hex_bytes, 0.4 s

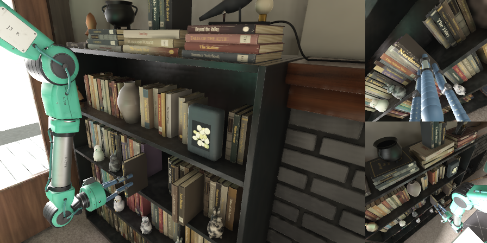R -239 611 866, 66 6 75, 75 0 -66, 32. Camera 715, 0 36 93, 100 -1 0

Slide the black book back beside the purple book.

80D77A9BC800800800D37
